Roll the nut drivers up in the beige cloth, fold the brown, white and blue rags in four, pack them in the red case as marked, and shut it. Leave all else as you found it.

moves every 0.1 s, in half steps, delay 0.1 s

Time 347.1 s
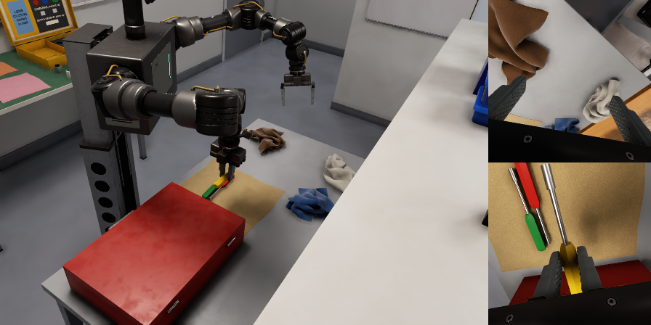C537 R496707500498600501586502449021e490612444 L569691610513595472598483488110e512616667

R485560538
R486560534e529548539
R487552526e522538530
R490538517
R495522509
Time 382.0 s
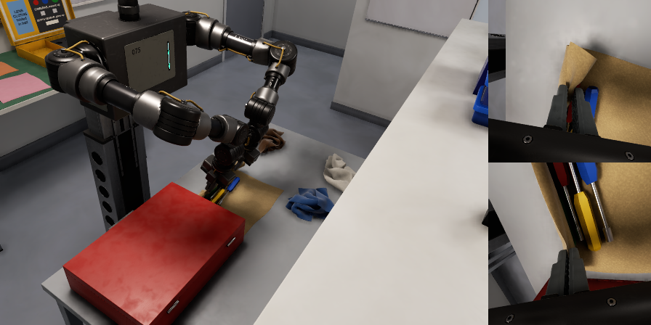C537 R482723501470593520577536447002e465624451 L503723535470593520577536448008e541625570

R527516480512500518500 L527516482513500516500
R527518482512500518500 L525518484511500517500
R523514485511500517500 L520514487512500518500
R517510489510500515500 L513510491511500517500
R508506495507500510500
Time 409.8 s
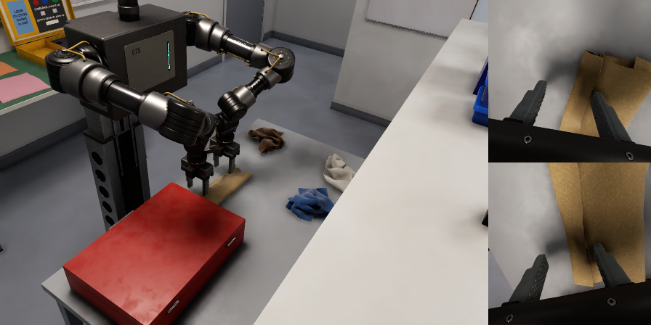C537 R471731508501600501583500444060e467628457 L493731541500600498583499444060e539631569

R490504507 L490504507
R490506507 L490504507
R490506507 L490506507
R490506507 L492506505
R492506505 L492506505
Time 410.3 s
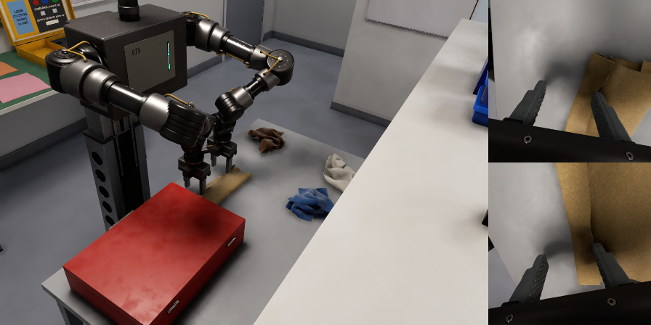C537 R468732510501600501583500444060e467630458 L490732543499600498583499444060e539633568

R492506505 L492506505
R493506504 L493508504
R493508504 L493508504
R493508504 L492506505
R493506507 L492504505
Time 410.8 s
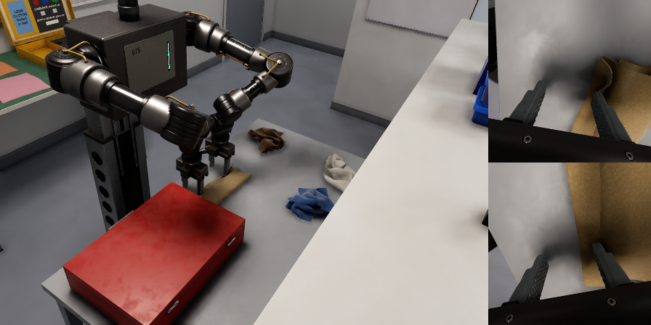C537 R466734511501600501583500444060e467632459 L488734544499600498583499444060e538635568

R488504508 L490504507
R487502509 L487502509
R485502510 L483502511
R483502511 L483502511
R482502512 L483502511
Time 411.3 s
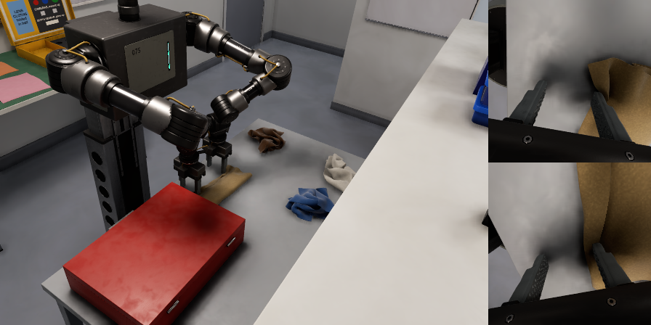C537 R463735513501600501583500444060e468633460 L485734546499600498583499444060e537637567

R482500512 L483500511
R485500510 L485500510
R488498508 L488500508
R492492505 L492492505
R493482504502500499500e505480504 L493480504
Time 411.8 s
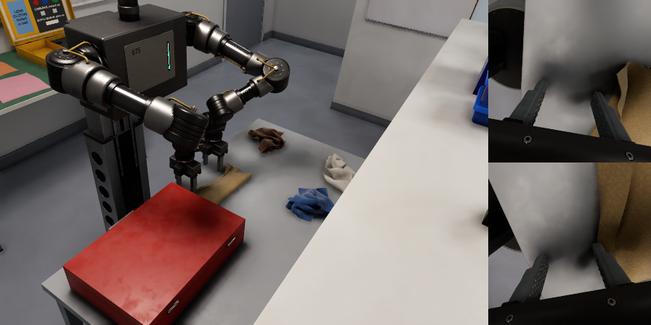C537 R459735516501600501583500444060e468635463 L482735549499600498583499444060e536639565

R495468503 L495468503
R495460503502500499500 L495460503498500501500
R497462502 L497462502
R498468501502500499500 L498468501
R500482500 L498482501
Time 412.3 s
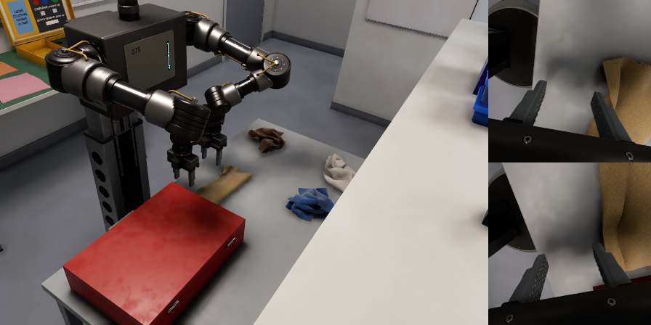C537 R458728517501600502583500444060e470628463 L480728550499600497583499444060e536633563

hold
hold
hold
R508500495501500502494 L507500488501500504494e509492513
R518500488504500502487 L515500476500500507487e514488525
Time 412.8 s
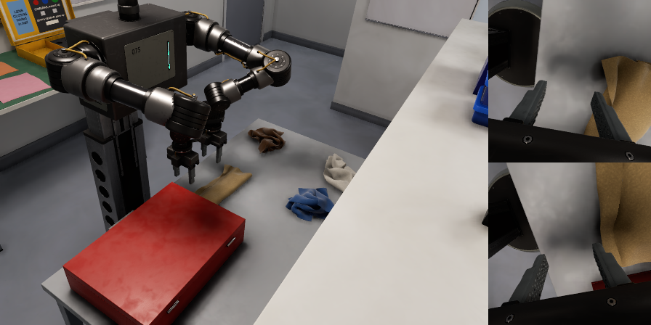C537 R458725517502600503583500444060e470626463 L480725550499600497583499444060e536631562

R528500481506500501500 L523502466500500507500
R532502479506500501494 L526502464499502506490
R530502480505500504500 L525502462501500504500
R527502482505500504493 L522502464502500506494
R523502485506500501500 L516504470500500507500
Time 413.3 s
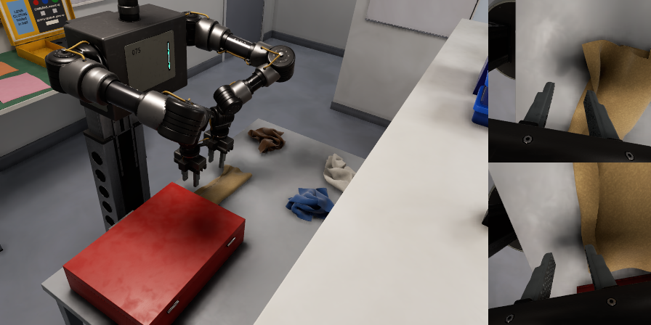C537 R465725512499600507583505444035e466626455 L486725541493600498583504444035e539629567

R517506489506500501500 L511506476499500506500
R509512496 L505512485499500503500
R504518499 L500518493
R502526499 L498526497
R500530500 L498532497
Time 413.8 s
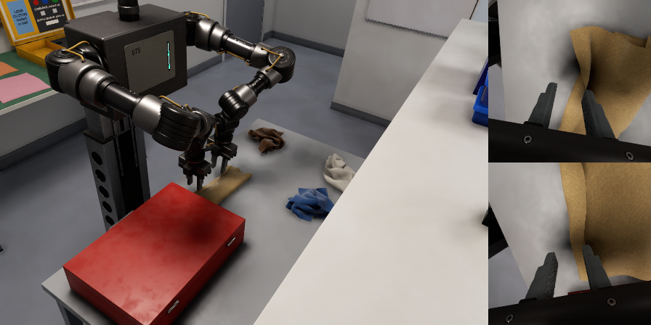C537 R468728510498600510583507444034e464628451 L488728536490599498582507444034e540630569

R499530498 L498530497
R499524498 L501524497
R500514500 L499514498
hold
R500500500
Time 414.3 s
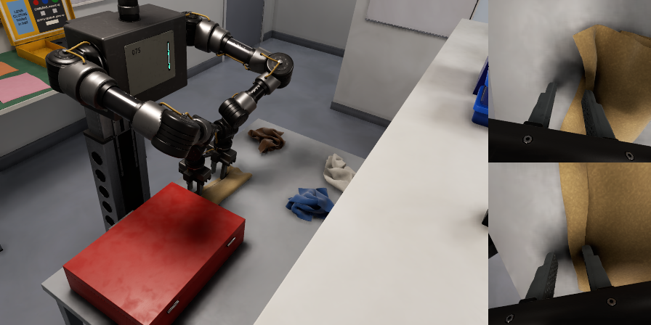C537 R468734510498600510583507444034e463633451 L488734536490599498582507444034e538636569

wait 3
R500500500 L500500500
hold
R500502500 L500502500
R498502501
R498502501 L498502501
R497502502 L495502503
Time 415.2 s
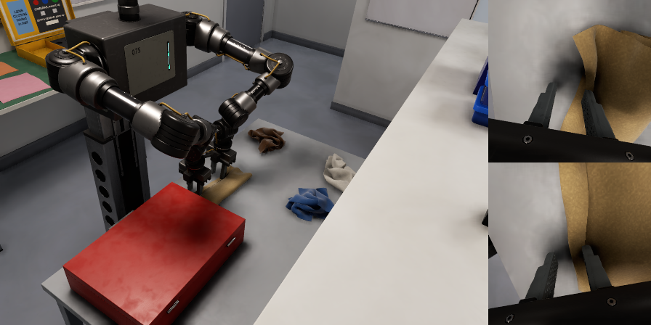C537 R468734510498600510583507444034e463633451 L488734536490599498582507444034e538636569

R493502504 L492502505
R488502508 L490502507
R487502509 L487500509
R486502512 L485500510
R484502513 L483502511
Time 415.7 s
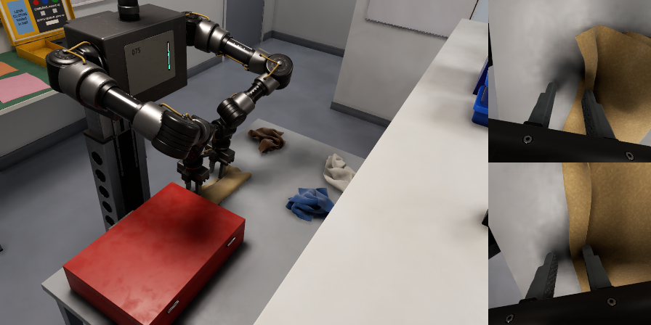C537 R467735511498600510583507444034e463634452 L486735537490599498582507444034e538637568

R482502512 L483502511
R482502512 L483500514
R482502512 L483500514
R482500512 L482500512
R482500509 L483500511
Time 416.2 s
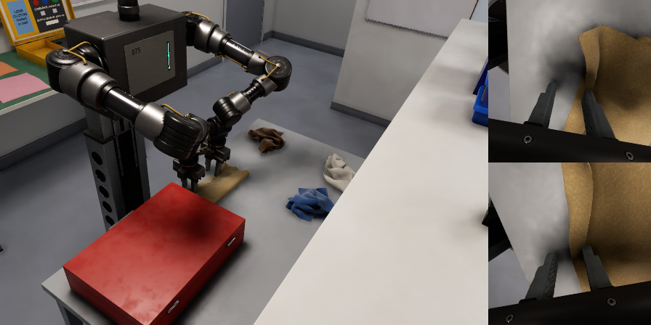C537 R462735514499600510583507444034e464636454 L482735540490599498582507444034e537639567

R485502510 L485500510
R487502509 L487500509
R488500508 L488502508
R490500507 L492502505502500499500
L495500503
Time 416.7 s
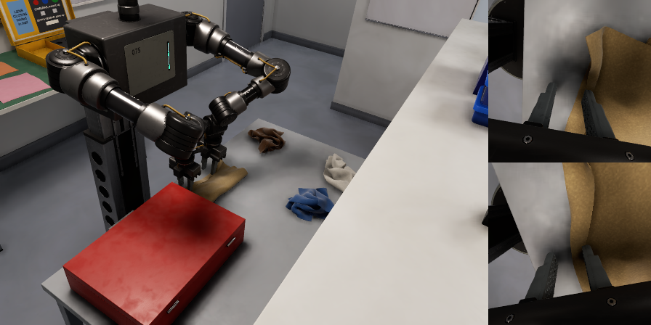C537 R459735517498600510583507444034e465637456 L478735542490599498582507444034e536640566

hold
hold
R500498500 L501498502
R503484498499500498500 L506484506499498498500
R506468494498500497500 L513468513498498497500
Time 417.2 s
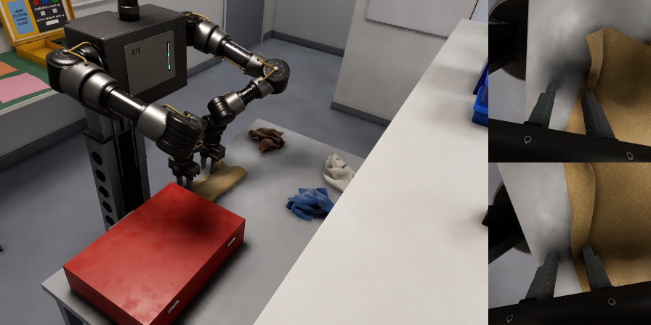C537 R458735517498600510583507444034e465638456 L477735543491600498582507444034e536640565

R507452493497500495500 L518454517495500496500
R510446493497500495500 L521448522497500495500
R508450495495500496500 L519452521497500495500
R507462496495500496500 L515462516497500495500
R505478497 L508478509
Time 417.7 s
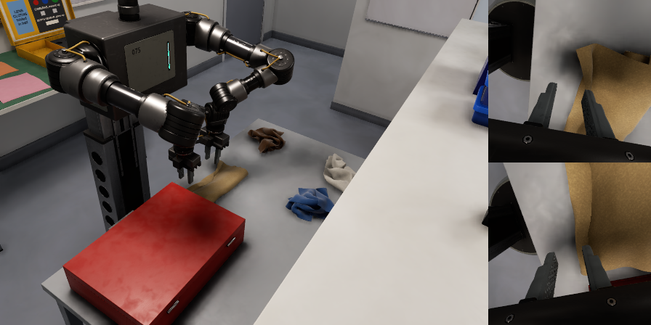C537 R460724515502600507583502444034e467628457 L482724547494600495583502444034e539631568

hold
hold
hold
hold
R509498496503500498513 L509498492498500501512
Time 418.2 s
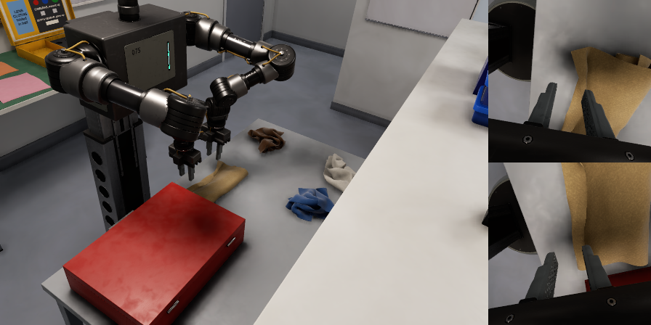C537 R461721515503600506583500444034e468625457 L483721548496600494583500444034e540628568

R522496490504500495526 L517496482497500502525
R532496484504500495500 L525496472497500502500
R536496481503500498525e487488473 L530496469497500502534
R538496482503500498500e487490473 L533496466497500502500
R540496481505500497512e485490477 L533496466494500502518
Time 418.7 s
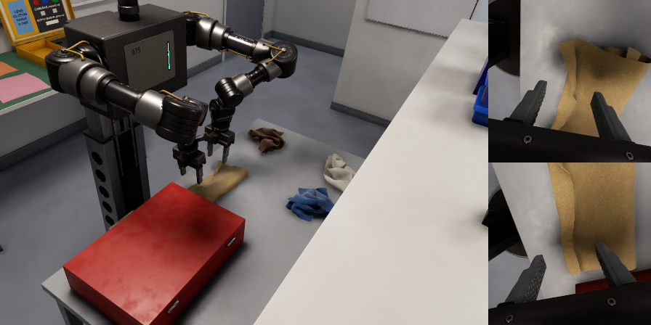C537 R466720512506599508583500444073e465624452 L487720544494600492583501444067e542627573

R540498484505500497500e485494474 L531498468494500502500
R535498484505500497505 L528498470495500503504
R533504488 L524504470
R531508489502500496504 L523510473497500502505
R528514491503500498500 L520514475e502504503
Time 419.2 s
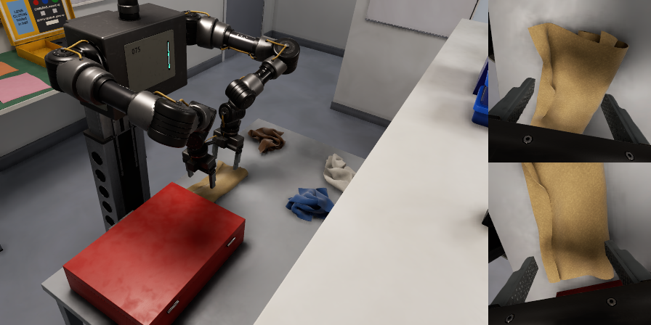C537 R476720508508599512583500444090e462623447 L495720535492599489583500444089e544626578

R526520492503500498504 L519518478497500502504
R523520495503500498500 L514518481
R517516496 L510516486497498502500
R509508499 L505510492
hold
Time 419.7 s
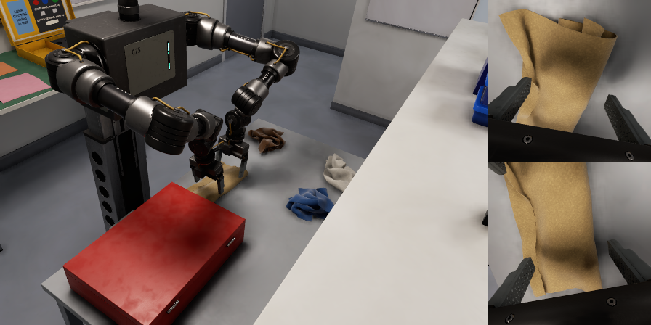C537 R482724506509599514583500444098e460626445 L499724530490599487583501444098e544628579

hold
hold
hold
R500508500 L500506500
R500516500 L500514500499502498500
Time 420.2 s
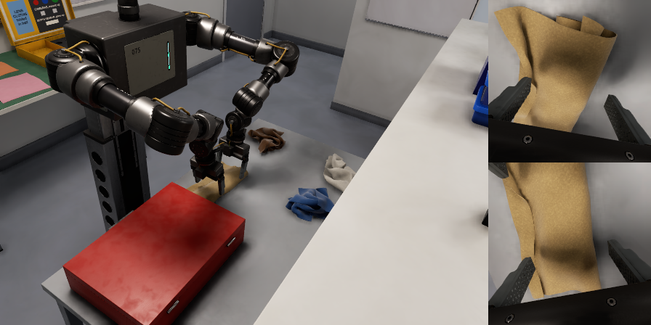C537 R482725507510599514583500444098e460627445 L499725530490598486583500445098e544629580

R500524500502500499500 L500524500
R501528497 L500528500
R501530497 L501528497
R502528499 L501526497
R500522500 L500524500
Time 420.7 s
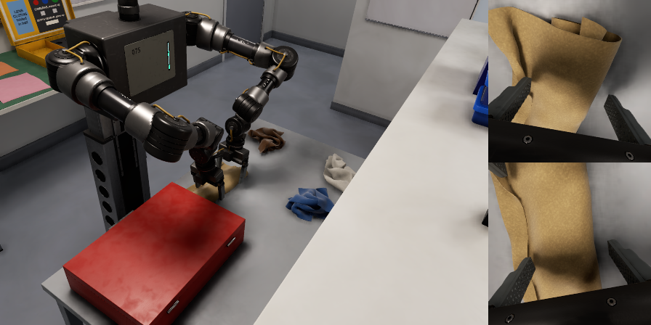C537 R482731506510598515583500444098e459632445 L499731529491598485583500444098e543633580

R500516500 L500518500
hold
R500504500
hold
hold
hold
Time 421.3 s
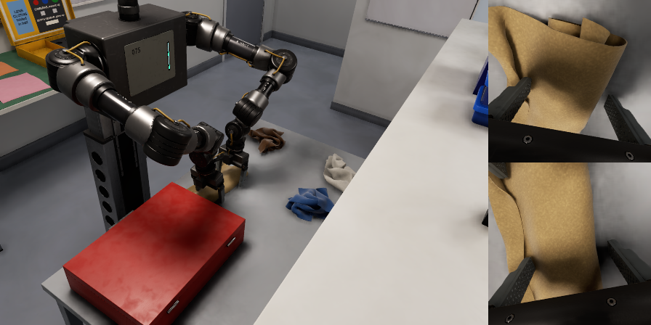C537 R483734506510598515583500444098e459635445 L499734529491598485583500444098e542636580

R500500500500502500492 L500500500500500500492
hold
hold
hold
R498498501500500500492 L498500501500500500492
hold
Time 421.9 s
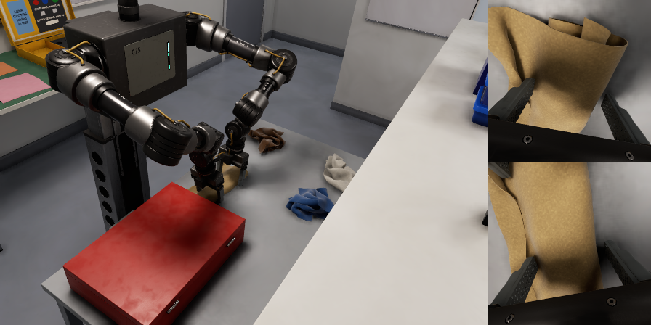C537 R483734506510598515583500444083e459635445 L499734529491598485583500444083e542636580

R500500500
hold
R500500500500500500492 L500500500500500500490
L500500500500500500490
hold
hold
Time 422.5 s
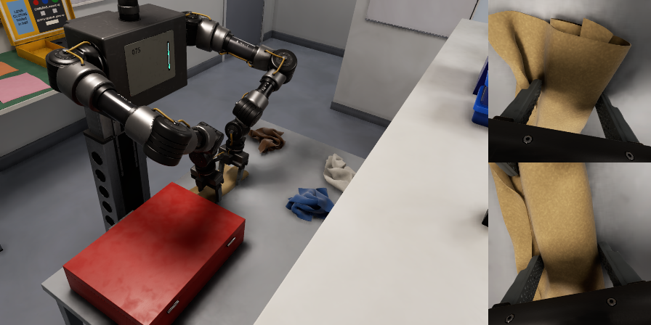C537 R483734506510598515583500444074e459635445 L499734529490598485583500444072e542637580

R500500500500500500490 L500500500500500500493
R500500500500500500490
hold
hold
R500500500500500500490 L500500500500500500490
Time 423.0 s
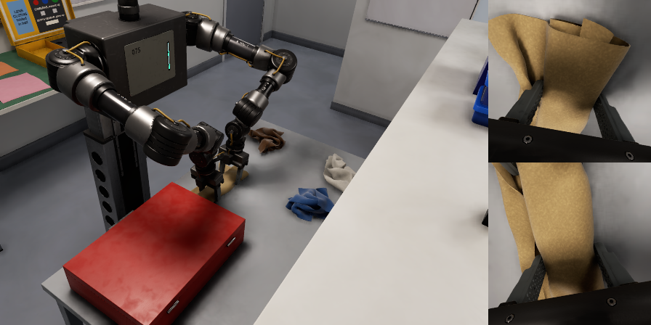C537 R483734506510598515583500444064e459635445 L499734529490598485583500444065e542637580

R500500500500500500490 L500498500500500500490
R499500498500500500493 L500498500500500500492
L500500500
hold
hold
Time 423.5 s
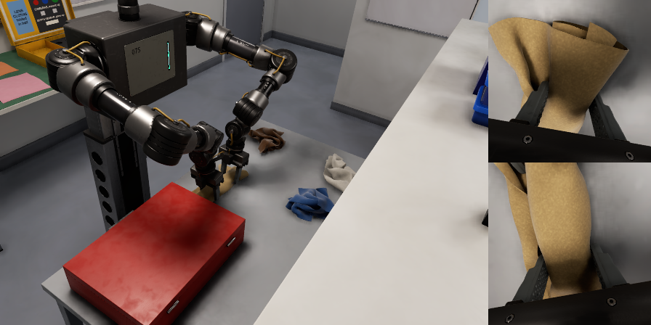C537 R483734506510598515583500444054e459635445 L500734529491598485583499444052e542636580

R500504500500500500490 L498500501500502500490
R500504500500500500490 L498500501500502500490
R502502499500502500490 L498502501502500499490
R502500499500502500490 L500502500502500499490
R502500499499500498490 L500502500500500500490
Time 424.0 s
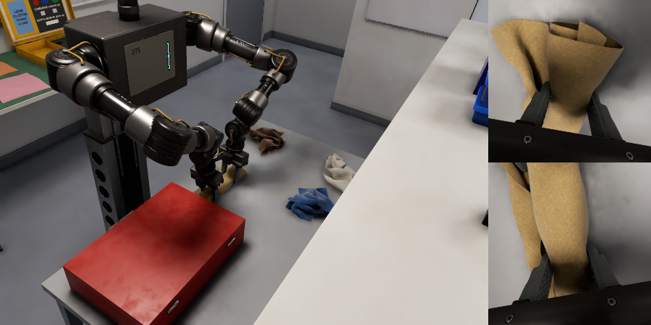C537 R482734506510598515583500444044e459635445 L499734529491598485583499444045e542636580

R502500499499500498500 L500502500500500500490
L500502500500500500490
hold
hold
hold
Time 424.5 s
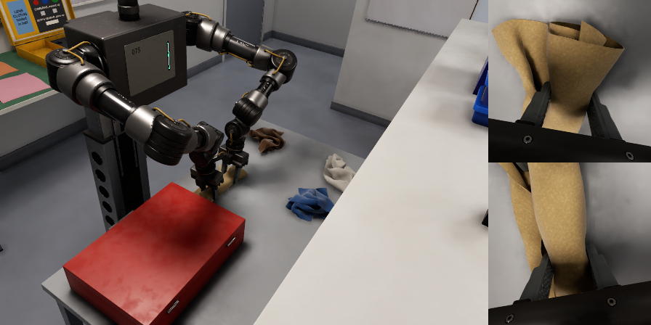C537 R482734506510598515583500445043e459635445 L500734529491598485583499444045e542636580

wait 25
L498502501
hold
hold
hold
hold
hold
hold
hold
hold
hold
hold
hold
hold
R503496498 L500498500501502502500
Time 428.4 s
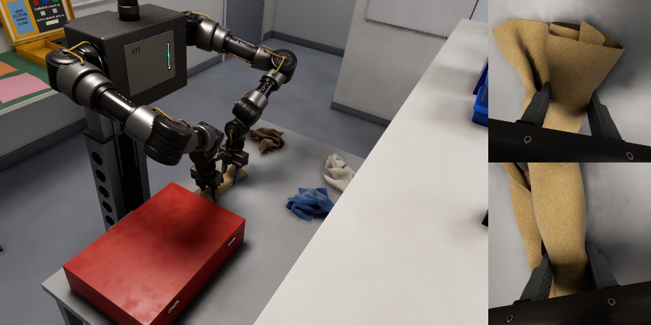C537 R482734506509598515583500445042e459635445 L500734529491598485583499444045e542636580

R503492498 L501492502
R505484497499504498500e504480499 L501486502
R507480496 L501486502501500502490
R508476495 L502482499502500503490
R508472495 L502478499504502502490
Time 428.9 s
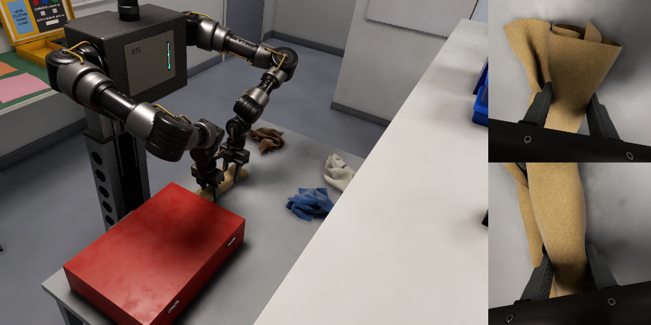C537 R483731506510599514583500444042e460632446 L500731529490598485583500444041e543634580

R510468493501504497490 L503472498503502501490e503472493
R513464491 L505468497e504468495
R518458488 L510462493e505462497
R521452489 L514458493501502502490
R517454489501500502490 L518454488500502500490
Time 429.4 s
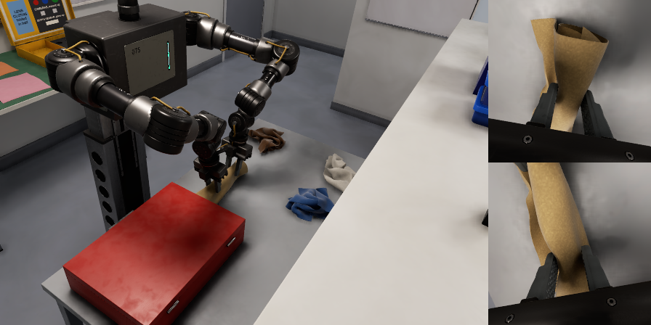C537 R486724504511598514582499443032e460626444 L502724528490599486583501444031e544628579

R517458489501500502468 L517458489500500500473
R513470491 L512470490
L507486496
hold
hold
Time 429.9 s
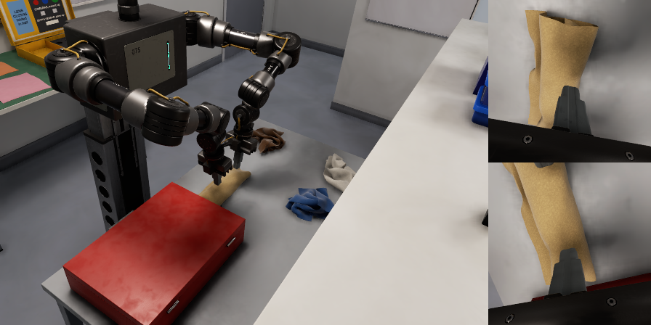C537 R489715502510598514582500443000e459619442 L505715526490599486583501444000e545621580

R494510502498500501507 L494510506502500499507
R486522504495498503510 L488522510505500497510
R479532509493498504500 L482532516505500497500
R479534509495498503506 L482534516504500495512
R482532509495500503500 L484530515504500495500
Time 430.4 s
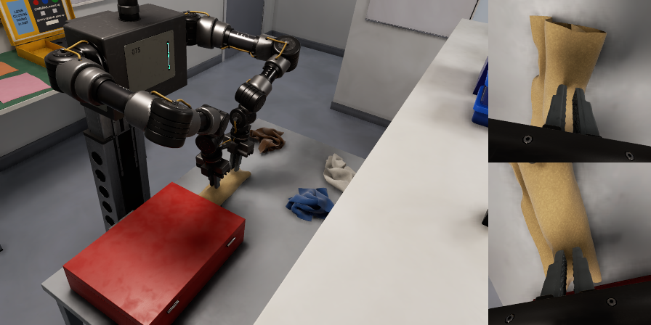C537 R487720503508599511583500444015e461621445 L503720528492599489583501444015e544623578

R484526505495500503500 L487524513505500497500
R491514504 L494514509503500498500
hold
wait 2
R500502500 L499502498
R500504500 L499504498
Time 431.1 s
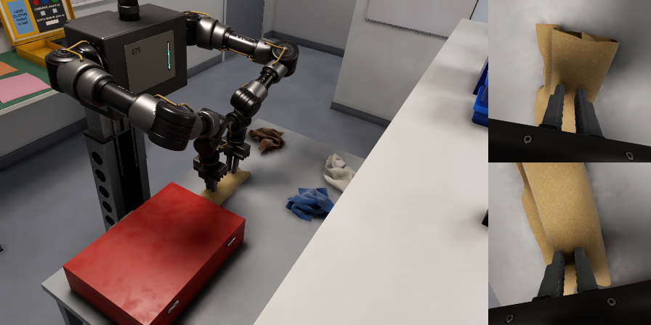C537 R484724504506599509583500444015e462625447 L501724530494599491583500444015e543627575

R500506500498500501500 L500506500
R499508498 L500508500
R499512498 L498512501
R500498500 L498498501
L500498500
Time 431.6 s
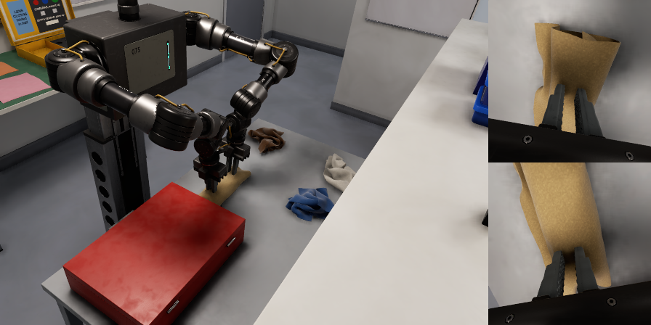C537 R484725504506599508583499444015e462626448 L501725530494599491583500444015e542628575

hold
hold
R498500501
hold
hold
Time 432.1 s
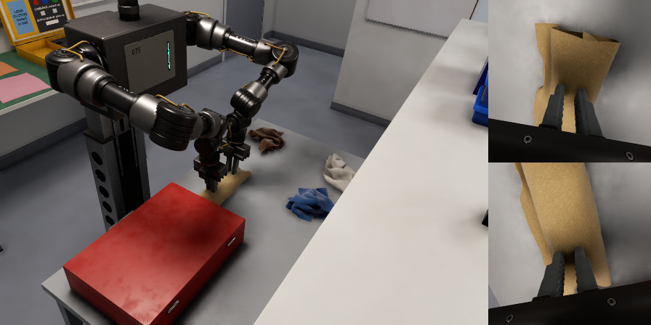C537 R484725504506599508583500444015e463626448 L501725530494599491583500444015e542628575

hold
hold
R502500499
R503500498 L503500498
R505502497 L507502496
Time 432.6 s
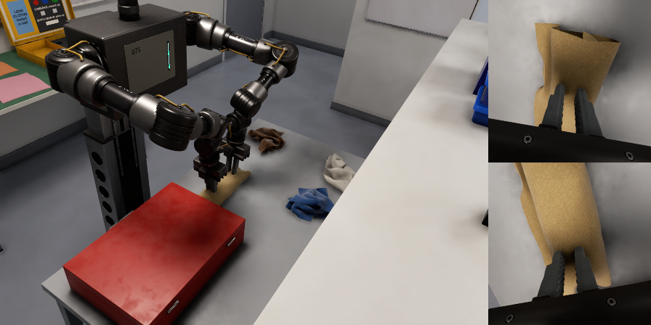C537 R484725504506599508583500444015e463626448 L501725530494599491583500444015e542628575

R507502496 L507502496
R507500493 L507500496
R507500493 L507500493
R508502495 L509502492
R510502493 L510502493
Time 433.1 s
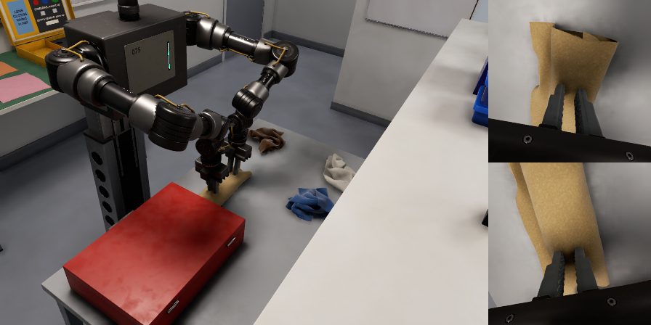C537 R486725503506599508583500444015e462626448 L503725529494599491583500444015e543628576

R510502493 L510500493
R510500493 L512500492
R510500493 L512502492
R512500492 L512502492
R512502492 L512502492
